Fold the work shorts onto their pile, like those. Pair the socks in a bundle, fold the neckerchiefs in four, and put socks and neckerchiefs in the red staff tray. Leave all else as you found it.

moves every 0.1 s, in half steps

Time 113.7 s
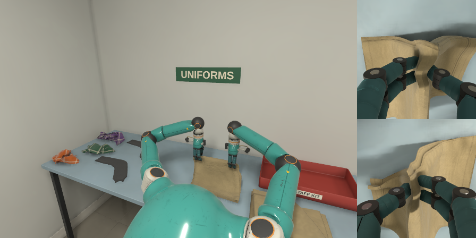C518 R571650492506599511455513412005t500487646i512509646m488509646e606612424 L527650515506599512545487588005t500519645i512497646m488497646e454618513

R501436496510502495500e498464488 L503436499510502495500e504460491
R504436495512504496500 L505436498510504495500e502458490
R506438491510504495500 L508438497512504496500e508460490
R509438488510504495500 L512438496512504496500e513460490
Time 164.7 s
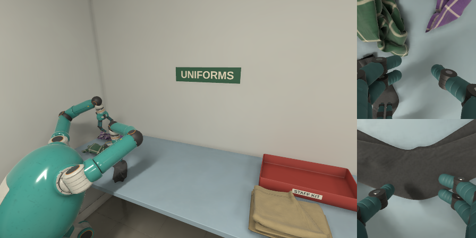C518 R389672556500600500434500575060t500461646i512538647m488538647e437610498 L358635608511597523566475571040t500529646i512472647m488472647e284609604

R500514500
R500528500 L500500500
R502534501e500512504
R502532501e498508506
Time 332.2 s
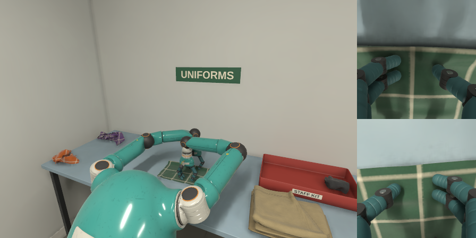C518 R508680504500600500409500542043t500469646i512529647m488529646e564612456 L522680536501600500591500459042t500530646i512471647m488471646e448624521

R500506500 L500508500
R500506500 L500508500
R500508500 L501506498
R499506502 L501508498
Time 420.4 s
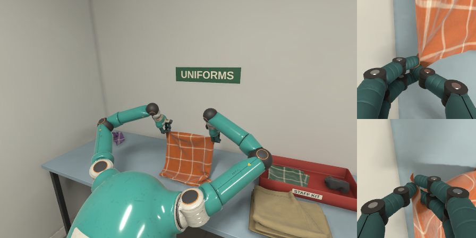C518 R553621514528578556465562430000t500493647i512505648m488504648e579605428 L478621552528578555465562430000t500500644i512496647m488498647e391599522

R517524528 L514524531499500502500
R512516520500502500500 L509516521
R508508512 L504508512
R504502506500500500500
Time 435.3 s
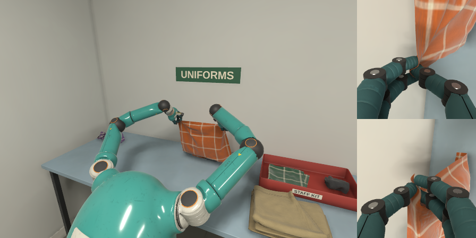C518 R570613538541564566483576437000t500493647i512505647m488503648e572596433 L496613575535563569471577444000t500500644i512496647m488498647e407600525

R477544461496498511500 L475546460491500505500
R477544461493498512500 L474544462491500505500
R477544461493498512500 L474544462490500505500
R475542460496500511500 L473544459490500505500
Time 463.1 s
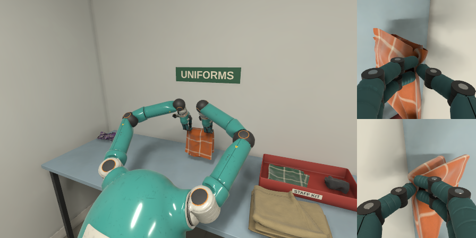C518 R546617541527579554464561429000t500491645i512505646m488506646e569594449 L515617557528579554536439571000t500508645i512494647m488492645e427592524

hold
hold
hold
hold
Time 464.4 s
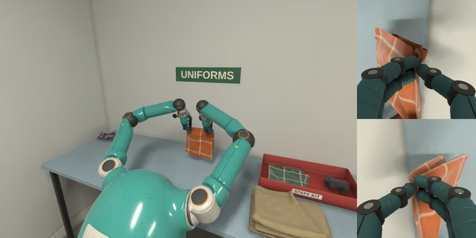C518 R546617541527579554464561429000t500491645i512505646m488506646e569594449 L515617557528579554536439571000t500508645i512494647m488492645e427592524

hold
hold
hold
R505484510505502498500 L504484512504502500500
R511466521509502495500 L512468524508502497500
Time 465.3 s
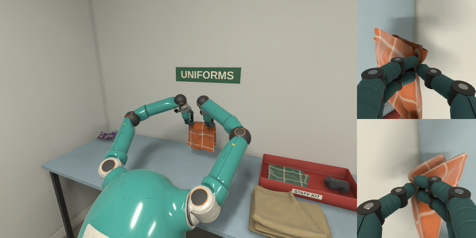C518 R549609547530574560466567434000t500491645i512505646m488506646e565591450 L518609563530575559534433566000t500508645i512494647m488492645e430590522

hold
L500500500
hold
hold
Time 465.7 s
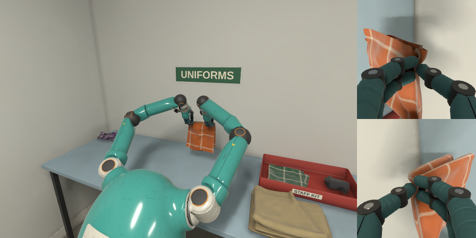C518 R549609547531574560466567434000t500491645i512505646m488506646e565591450 L518609563530574560534433566000t500508645i512494647m488492645e430590522

hold
hold
B500499500
B500497500
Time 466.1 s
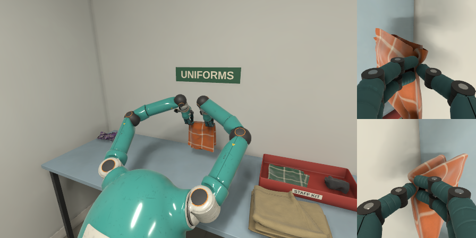C518 R549609547531574560466567434000t500491645i512505646m488506646e565591450 L518609563530574560534433566000t500508645i512494647m488492645e430590522

B500494500
B500491500
B500489501
B500487501
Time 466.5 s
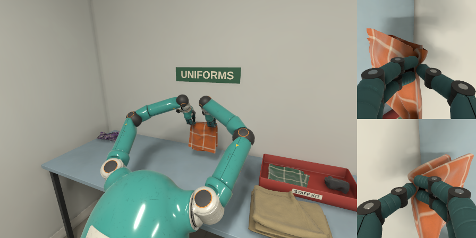C518 R552609545531574560466567434000t500491645i512505646m488506646e568591449 L521609561530574560534433566000t500508645i512494647m488492645e433590520

L500500500 B500484501
B501482500
B501479500
B500477501
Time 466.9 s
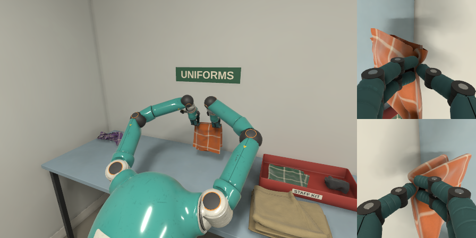C518 R559609542531574560466567434000t500491645i512505646m488506646e575591445 L529609557530574560534433566000t500508645i512494647m488492645e440590517

B500475501
B500474501
B501472501
B501470501
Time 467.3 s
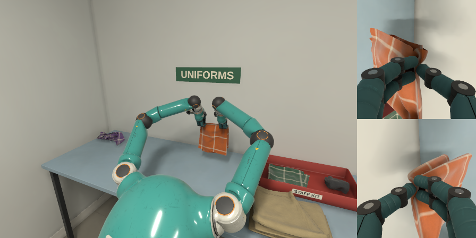C518 R568609537530574560467567434000t500491645i512505646m488506646e585591440 L537609552530574560534433566000t500508645i512494647m488492645e449590511

B501468501
B500466501
B500465502
B501464502
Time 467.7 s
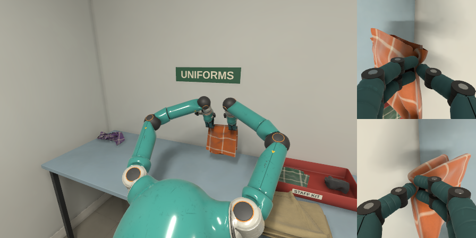C518 R582609529530574560467567434000t500491645i512505646m488506646e597591434 L551609545529574560534433566000t500508645i512494647m488492645e462590504

B501463501
B501462501
B500461502
B500461502
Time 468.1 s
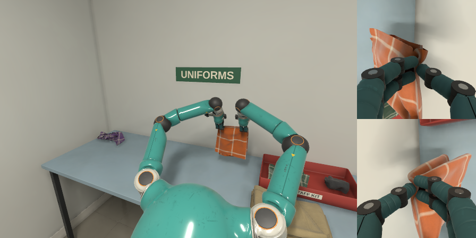C518 R594609523530574560467567434000t500491645i512505646m488506646e612591427 L563609539529574560533433566000t500508645i512494647m488492645e476590497

B501461501
B501460501
B501459502
B501460502
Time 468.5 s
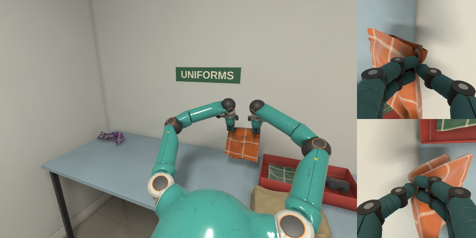C518 R609609516530574560467567434000t500491645i512505646m488506646e627591419 L578609531529574560533433566000t500508645i512494647m488492645e491590488

B501460501
B500460501
B500461501
B501462502
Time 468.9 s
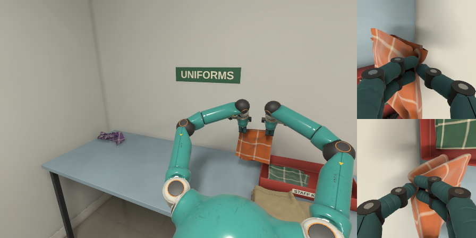C518 R624609508529574561468567434000t500491645i512505646m488506646e642591412 L593609523529574561533433567000t500508645i512494647m488492645e506590480

B501463502
B501464501
B500465501
B500466501
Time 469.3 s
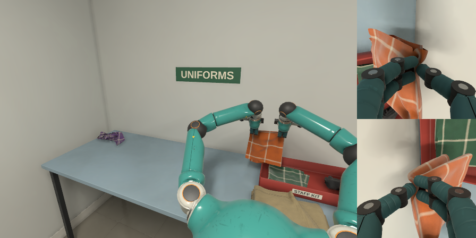C518 R639609501529574561468567433000t500491645i512505646m488506646e656591405 L608609516528574561533433567000t500508645i512494647m488492645e520590473

B501467501
B501469501
B500471501
B500473501
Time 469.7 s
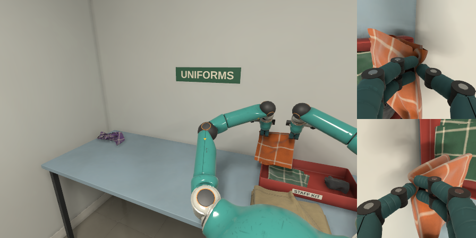C518 R651609495529574561468567433000t500491645i512505646m488506646e668591399 L619609510528574561532433567000t500508645i512494647m488492645e531590467

B501474501
B501476501
B500479501
B500481501
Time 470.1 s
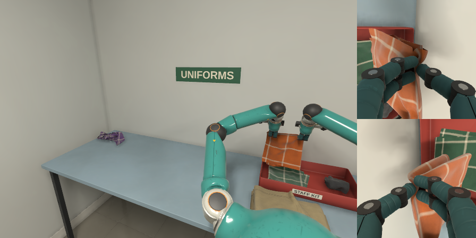C518 R659609491529574561468567433000t500491645i512505646m488506646e678591395 L628609506528574561532433567000t500508645i512494647m488492645e540590462

B500483501
B500486501
B500488500
B500491500
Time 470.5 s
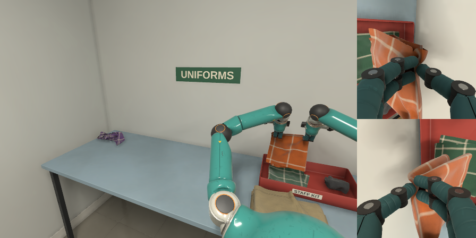C518 R664609488529574561468567433000t500491645i512505646m488506646e683591392 L633609503528574561532433567000t500508645i512494647m488492645e546590459

B500493500
B501496500
hold
hold
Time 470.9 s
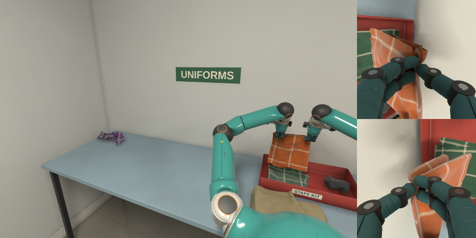C518 R666609488528574561468567433000t500491645i512505646m488506646e685591392 L634609502528574561532433567000t500508645i512494647m488492645e548590459

hold
hold
hold
hold
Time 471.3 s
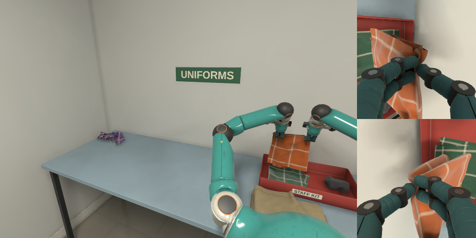C518 R665609488529574561468567433000t500491645i512505646m488506646e685591392 L634609502528574561532433567000t500508645i512494647m488492645e548590459

hold
hold
hold
hold
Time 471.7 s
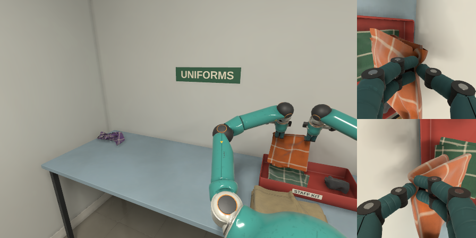C518 R665609488529574561468567433000t500491645i512505646m488506646e685591392 L634609502528574561532433567000t500508645i512494647m488492645e548590459

L500500500
hold
hold
hold
R507502509 L507502509
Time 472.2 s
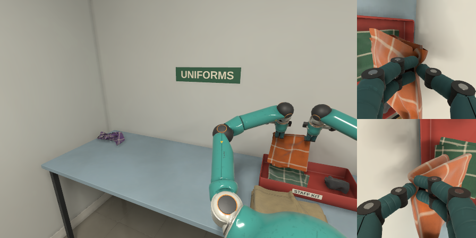C518 R665609488529574561468567433000t500491645i512505646m488506646e685591392 L634609502528574561532433567000t500508645i512494647m488492645e548590459

R515504517503500499500 L516504519503500499500
R525508529505502498500 L526508532505502498500
R531512536506502496500 L532512538506502496500
R532516538506502496500 L533516541506502496500
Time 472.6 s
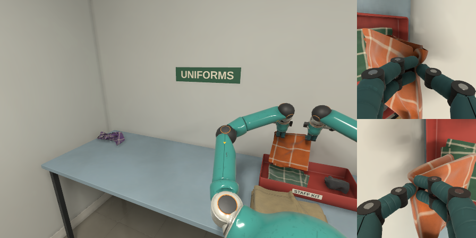C518 R670610493530572563469570435000t500491645i512505646m488506646e685593394 L639610508530572563532431565000t500508645i512494647m488492645e552592459

R530520540506502496500 L533518541506502496500
R530522540508502497500 L531522540506502496500
R530524540508502497500 L530526540508502497500
R528528539508502497500 L527526541509502495500
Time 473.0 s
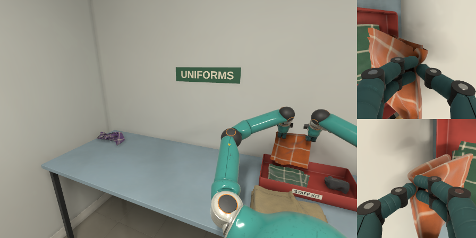C518 R677615502533568566470573439000t500491645i512505646m488506646e684598397 L646615517532568565531427561000t500508645i512494647m488492645e558596460

R524528537506502496500 L525528540507502494500
R522532537506500496500 L523530539506502496500
R521532539505500498500 L521534539505500498500
R521536539505502498500 L520538538505500498500
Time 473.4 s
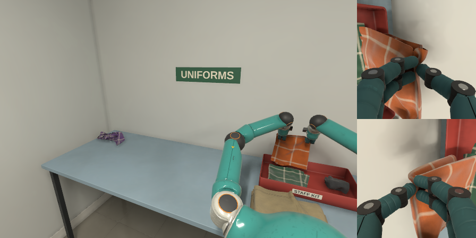C518 R682622511535564568471576442000t500491645i512505646m488506646e682603401 L651621526535565568529424558000t500508645i512494647m488492645e563602461

R517538534505500498500 L518540535505500498500
R513546527e496520511 L515544527
R510548517 L511546515
R499546497497500501500 L497546497497500501500
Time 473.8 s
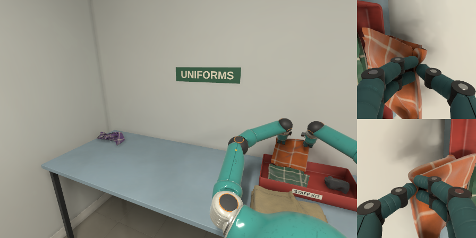C518 R685631517535563569472578444000t500491645i512505646m488506646e680608404 L655631532535563569529422556000t500508645i512494647m488492645e567607462

R489542479492500503500 L487542478492500503500
R485538468489500506500 L482540469490500505500
R483540467488500508500 L483540466487500506500
R485542468486500508500 L483542467486500508500
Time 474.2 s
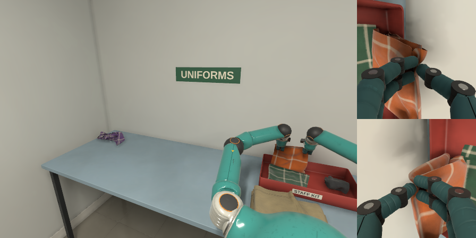C518 R682640511533569565469573439000t500491645i512505646m488506646e685610402 L652640526533569565531427561000t500508645i512494647m488492645e562609464

R483542467487500506500 L483540467486500508500
R483540467487500506500 L483540467486500508500e483502504
R485538468486500508500 L483540467486500508500e484498502
R486534471486500508500 L486536471487500506500e488504504
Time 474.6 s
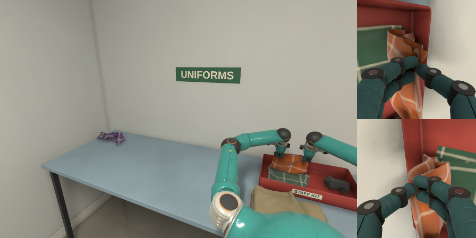C518 R678649504529576558466565432000t500491645i512505646m488506646e688612400 L648649519529576558535435568000t500508645i512494647m488492645e559610465

R489530474489500506500 L486530475490500505500
R488524480492500503500 L488524480491500505500
R492516486495500502500 L492514486494500504500
L498506493
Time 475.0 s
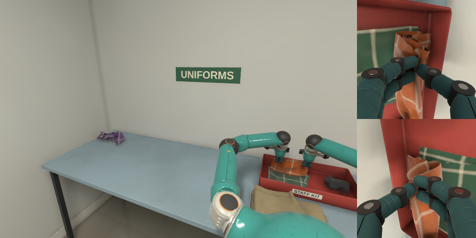C518 R676655499527580553464559428000t500491645i512505646m488506646e690613399 L645655515527581553537441572000t500508645i512494647m488492645e557611466

R501502498 L501502498
R500500500
hold
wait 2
R497506497497500501500 L496506494497500501500
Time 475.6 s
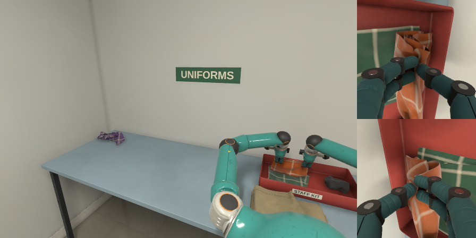C518 R676655499527581553464559428000t500491645i512505646m488506646e690613399 L645655514527581552537441572000t500508645i512494647m488492645e558611466

R494516489495500502500 L494516489495500502500
R490526483492500503500 L490524483492500503500
R489530479491500505500e506500496 L487530478491500505500
R489532474489502506500e506502496 L486532475490500505500
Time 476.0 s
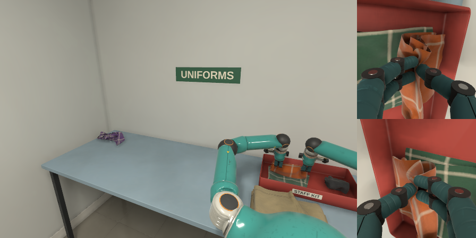C518 R674661495524585548462553425000t500491645i512505646m488506646e691614399 L643661510524585548539447575000t500508645i512494647m488492645e556613467

R487532473489502506500 L487532473490500505500
R487532473489500506500 L486532475489500506500
R487532473489500506500 L485532473487500506500
R487530473486500508500 L485530473484500507500
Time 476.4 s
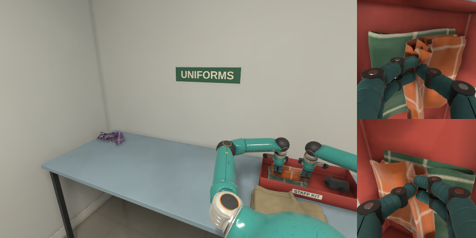C518 R671668488520589540459545421000t500491645i512505646m488506646e693616398 L640668504521589540540455580000t500508645i512494647m488492645e554615468

R485530473482500508500 L487528473484500509500
R486526475482500508500 L488526476484500509500
R489522479486500508500 L489524479486502508500
R491516484489500506500 L491518484489502506500
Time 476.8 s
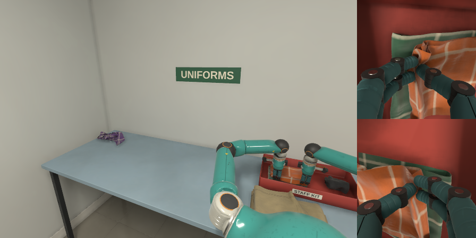C518 R668673483515594530457533416000t500491645i512505646m488506646e693619399 L637673499516594530543467584000t500508645i512494647m488492645e555617468

R495512490492500503500 L494512487491500505500
R498506495
L498500499
R500500500
hold
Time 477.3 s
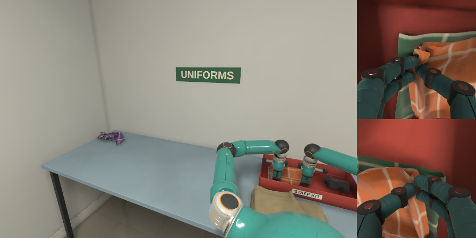C518 R667674482514595527456531415000t500491645i512505646m488506646e692619399 L637674497514595527544470585000t500508645i512494647m488492645e555618468

L500500500
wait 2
R499500497495500502500 L498500499497500501500
R497498492489500506500 L499500497492500503500
R494498489486498509500 L498500495489500506500
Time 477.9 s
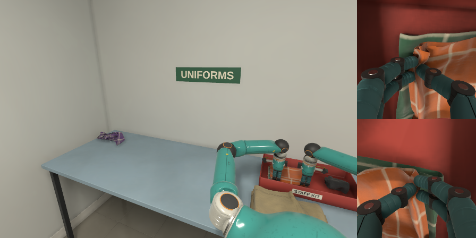C518 R667674481512596524456527414000t500491645i512505646m488506646e692619400 L637674497513596525544472585000t500508645i512494647m488492645e556618468

R494498487481498510500 L497500492486500508500
R494498487481500510500 L497498492486500508500
R494496489484500509500 L498498495489500506500
R495498491486500508500 L497498497491498505500
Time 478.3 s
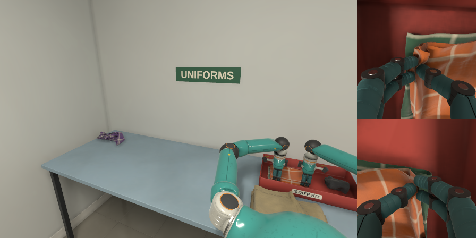C518 R665674478505599511455512412000t500491645i512505646m488506646e689620402 L636674495508598515545483588000t500508645i512494647m488492645e559618467

R498500495490500505500
R499500497495500502500 L501500498497500501500
L501500498
hold
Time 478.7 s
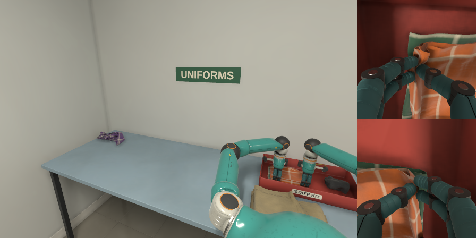C518 R665673477503600506455507411000t500491645i512505646m488506646e687620403 L636674495506599513545486588000t500508645i512494647m488492645e560618467

hold
hold
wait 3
R506504507t500510496i500493497m500493497 L503504508t500491495i500509496m500504498
R509508514t500500498i500503499m500503499 L505508515t500501498i500499498m500497499
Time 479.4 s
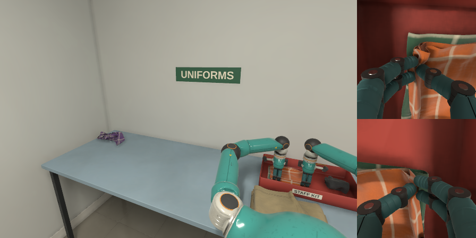C518 R666674478503600506455507411000t500491645i512505646m488506646e687621403 L636675496506599513545486588000t500508645i512494647m488492645e560619467

R508508512t500489500i500514500m500513500 Lt500512500i500487500m500488501
Rt500485501i500518501m500516501 L500502504t500516501i500483500m500486502
Rt500485501i500517501m500515501 Lt500515502i500484501m500487502
Rt500492501i500509501 Lt500508501m500493501
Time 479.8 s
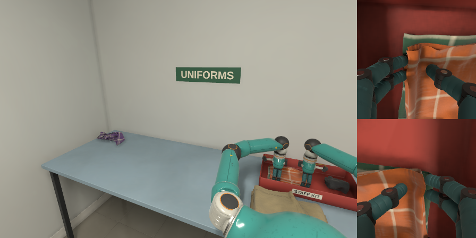C518 R666675479503600506455507411027t500477645i512521647m488521647e686621404 L636675497506599513545486588027t500523645i512479646m488479647e561619467

Rm500503500 Li500496500
Rm500501500 Li500499500
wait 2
R498484499e497484501 L501484498
R498464499 L501464498
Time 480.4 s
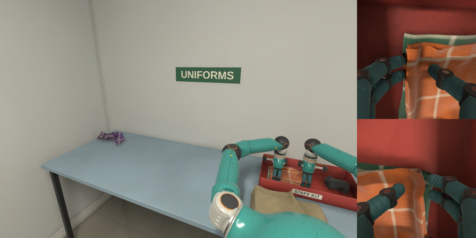C518 R666674479503600506455507411030t500475646i512523647m488523647e686620404 L636674497506599513545486588030t500525646i512477646m488477647e561618467

R500442496501500498500 L498440495500502500500
R497432490 L493428491499504502500
R497424481503500499500 L484420487500508500500
R498426473505500498500 L474424483502514501500
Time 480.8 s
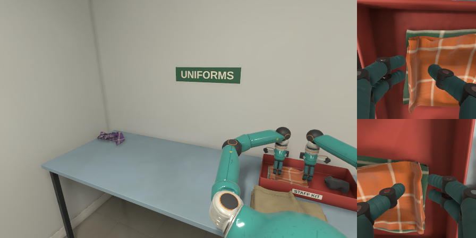C518 R666659477504600507455508411030t500475646i512523647m488523647e686613403 L635659495507599512548486587030t500525646i512477646m488477647e560611465

R502432462506500496500e527460465 L464430483504518501500
R505438455506500496500e531460460 L453436484504518501500
R506444446505500498500 L442444484503516503500
R505448444505500498500 L440450483503516503500
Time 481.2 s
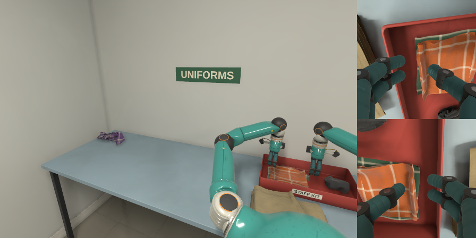C518 R667646468506599512455514412030t500475646i512523647m488523647e692605394 L625645491507599514559484579030t500525646i512477646m488477647e550605465

R507458445505500498500 L442462484502514501500
R506468451 L448468486502512501500
R505478461501500498500 L459478488501508503500
R504486474501500498500 L473486492499506502500
